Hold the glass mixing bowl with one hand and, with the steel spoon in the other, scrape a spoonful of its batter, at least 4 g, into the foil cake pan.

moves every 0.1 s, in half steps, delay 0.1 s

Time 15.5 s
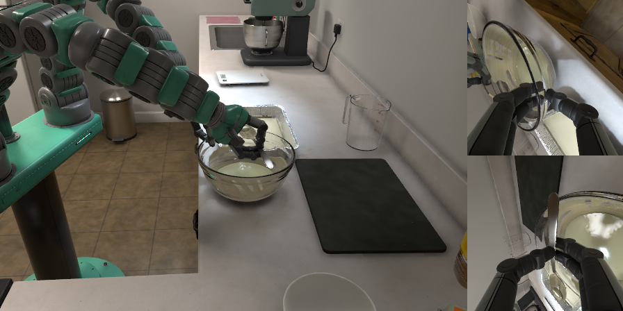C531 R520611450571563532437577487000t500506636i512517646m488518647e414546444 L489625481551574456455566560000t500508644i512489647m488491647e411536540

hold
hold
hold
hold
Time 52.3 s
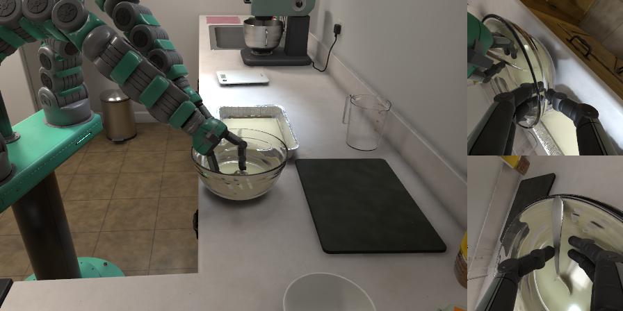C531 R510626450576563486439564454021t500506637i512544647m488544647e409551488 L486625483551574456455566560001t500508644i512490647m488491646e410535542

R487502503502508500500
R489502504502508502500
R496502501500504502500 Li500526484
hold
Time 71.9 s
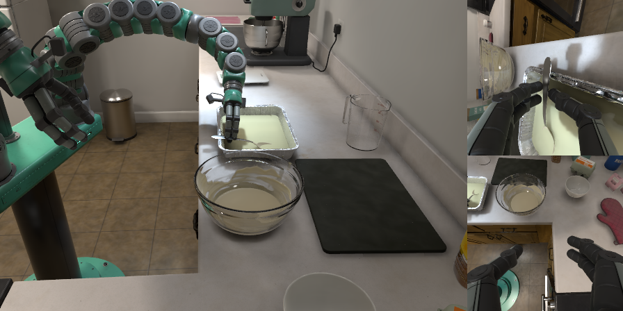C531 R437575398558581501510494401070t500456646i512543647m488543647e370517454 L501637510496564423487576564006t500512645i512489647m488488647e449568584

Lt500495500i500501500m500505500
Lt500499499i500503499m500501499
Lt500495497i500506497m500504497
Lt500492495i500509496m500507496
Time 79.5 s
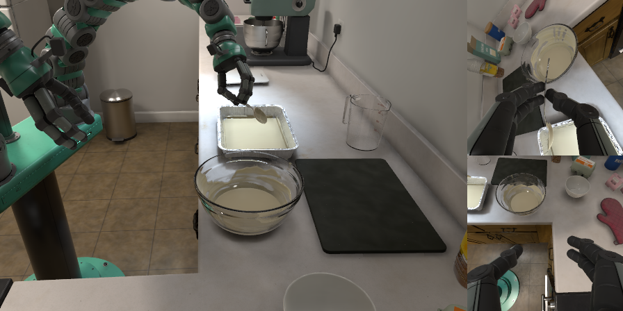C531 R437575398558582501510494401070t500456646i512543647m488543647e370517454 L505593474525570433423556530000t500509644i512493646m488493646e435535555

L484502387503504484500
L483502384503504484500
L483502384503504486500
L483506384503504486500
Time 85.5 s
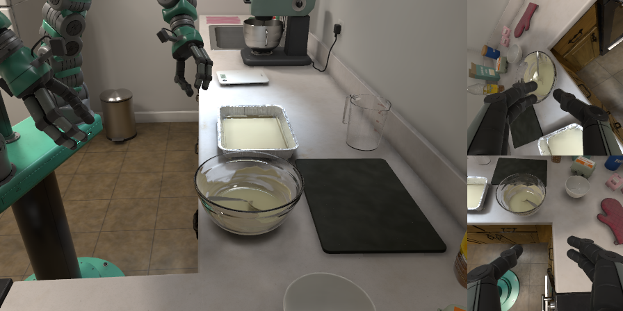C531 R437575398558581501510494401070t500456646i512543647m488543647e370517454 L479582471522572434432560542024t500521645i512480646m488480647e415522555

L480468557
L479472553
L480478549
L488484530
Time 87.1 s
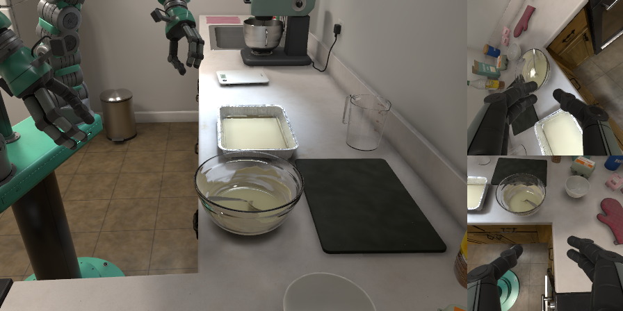C531 R437575398558581501510494401070t500456646i512543647m488543647e370517454 L474575486522572434432560542024t500521645i512480646m488480647e408516569

hold
hold
hold
hold
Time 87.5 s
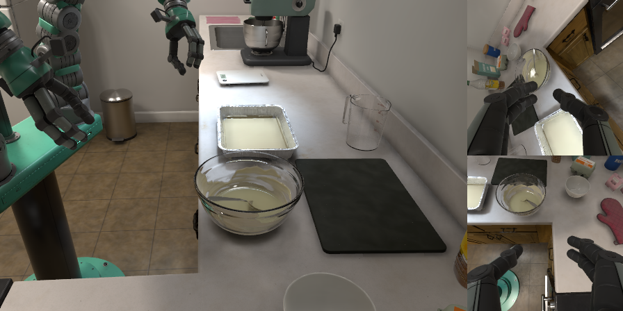C531 R437575398558581501510494401070t500456646i512543647m488543647e370517454 L474575486522572434432560542024t500521645i512480646m488480647e408516569

done
